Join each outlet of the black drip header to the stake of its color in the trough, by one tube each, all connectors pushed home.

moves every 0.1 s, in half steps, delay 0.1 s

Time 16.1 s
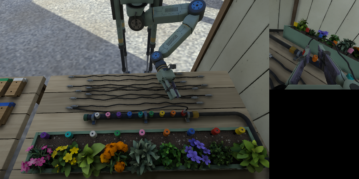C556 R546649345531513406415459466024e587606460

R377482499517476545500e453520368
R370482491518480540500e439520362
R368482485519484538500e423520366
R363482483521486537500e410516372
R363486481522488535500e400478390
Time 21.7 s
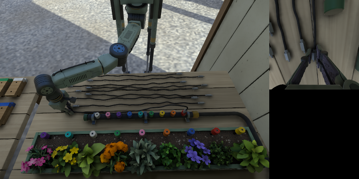C556 R405674336500600500492500400013e476623391

hold
hold
R502490499
R504470499
R512444498494502500500e515466495
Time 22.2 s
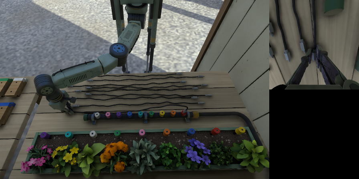C556 R405673336500600500492500400012e476623391

R525422500487502498500e542456492
R546408499475502496500e568452488
R563398498464504493500e594446491
R578398499461504490500e596442497
R588404498464500487500e589442506
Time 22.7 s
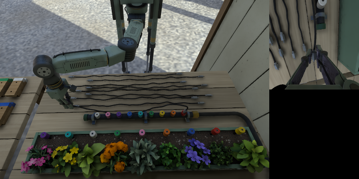C556 R412655335502599485490486402012e490612389

R595412495468500486500e582444512
R606412494471500482500e585444520
R609420493475498483500e580450524
R617424490477498482500e584454529
R619432489479498482500e581458534
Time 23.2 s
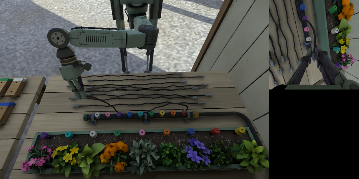C556 R441628334515587452484454412012e514597393

R623436488478498480500e581460540
R623444490480498477500e578464543
R626448487481498475500e577468548
R630452485483498474500e577474552
R630460484483498476500e576480555
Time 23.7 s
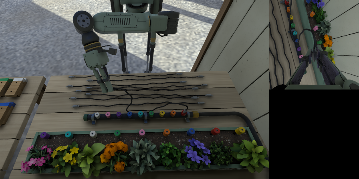C556 R474611331530571437475442423012e537587404

R633466482485498474500
R637474479486498471500e573512547
R636482477485500469500e570524544
R635490475487500467500e567522549
R633496474488500466500e561534543
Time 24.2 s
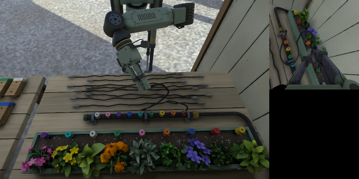C556 R510603326546552428460440431012e557587418

R636506471490500463500e560536545
R632516466492502463500e550524548
R627524463495504460500e541514547
R626534460498506456500e535518541
R617546454500508456500e527520531
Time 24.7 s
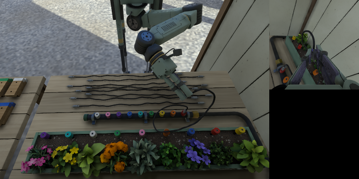C556 R546605318559528424440452436012e571594431

R608556451503510453500
R590560448505512452500
R570560451507512458500
R552556453510514461500
R531544462509512470500
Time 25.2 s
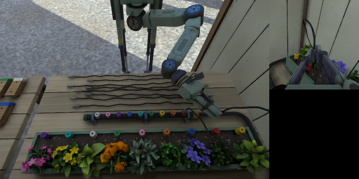C556 R573619305559505420421484441012e576601435

R521534470506508481500
R509524478504504492500
R504512488
R503506495
R501504497500500500500
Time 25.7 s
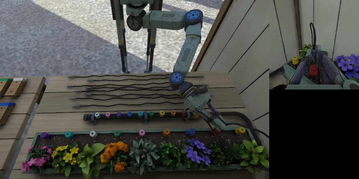C556 R579627298554500416416500446012e576605432

R499502498
hold
hold
hold
R501512502
R501522502
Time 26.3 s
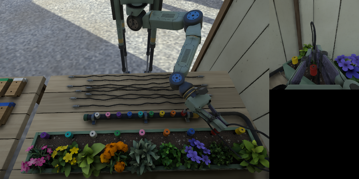C556 R579628298554500416416500446012e576605432

R501526502
R500522500e498506494
R498520501
R498520501
R500526500
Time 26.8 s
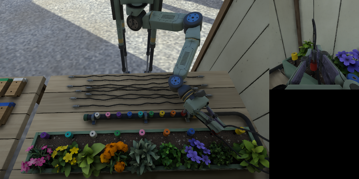C556 R579633298554500416416500446012e576608431

R500534500
R500538500
R500544500
R499552498
R499558498
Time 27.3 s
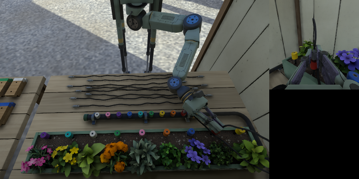C556 R579634299555497416416500445012e576610430

R499552498
R499550498
R499538498
R500524500
R500510500
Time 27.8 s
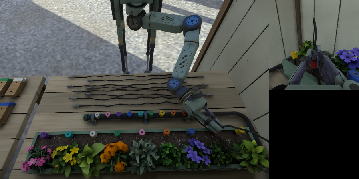C556 R579635299555496416416499445012e576612430

R500498500
R498496501
R498496501
hold
hold
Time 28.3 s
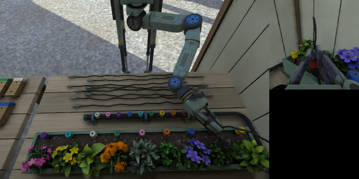C556 R579635298555500416416500445012e577609431

R498496501500500500511
hold
hold
hold
hold
